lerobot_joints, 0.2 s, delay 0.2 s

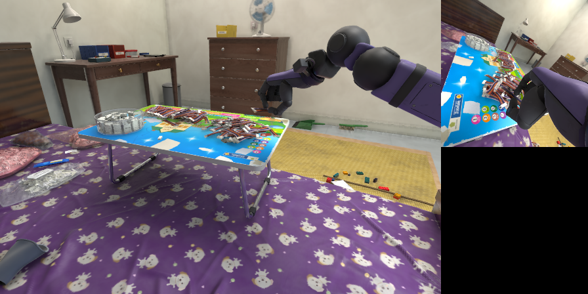R joints 12 -13 133 27 -66 -3, 397 -137 313, 32 1 -95, 78 -58 25, 0, tips 18 36 104, 19 58 104, 7 33 70, -8 29 64, -17 31 56. Torso joints 132. Base. Camera 251 506 494, 37 -84 -40, -92 -40 -1
{"j1.pos": 11.7, "j2.pos": -12.8, "j3.pos": 133.5, "j4.pos": 27.4, "j5.pos": -66.3, "j6.pos": -3.1, "grip.pos": 0, "thumb_x.pos": 17.8, "thumb_y.pos": 36.3, "thumb_z.pos": 104.3, "index_x.pos": 18.9, "index_y.pos": 58.4, "index_z.pos": 103.8, "middle_x.pos": 7.0, "middle_y.pos": 32.5, "middle_z.pos": 70.1, "ring_x.pos": -7.8, "ring_y.pos": 29.0, "ring_z.pos": 64.1, "little_x.pos": -17.0, "little_y.pos": 31.2, "little_z.pos": 56.2, "t1.pos": 132.2, "forward.pos": 0.0, "left.pos": 0.0, "turn_left.pos": 0.0}

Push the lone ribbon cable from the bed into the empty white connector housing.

{"j1.pos": -2.1, "j2.pos": 2.5, "j3.pos": 122.1, "j4.pos": 58.4, "j5.pos": -65.2, "j6.pos": -22.2, "grip.pos": 0, "thumb_x.pos": 18.0, "thumb_y.pos": 41.5, "thumb_z.pos": 101.1, "index_x.pos": 20.9, "index_y.pos": 51.4, "index_z.pos": 99.6, "middle_x.pos": 6.9, "middle_y.pos": 31.8, "middle_z.pos": 70.2, "ring_x.pos": -8.0, "ring_y.pos": 29.3, "ring_z.pos": 63.0, "little_x.pos": -16.1, "little_y.pos": 30.4, "little_z.pos": 57.1, "t1.pos": 132.2, "forward.pos": 0.0, "left.pos": -0.1, "turn_left.pos": 0.0}
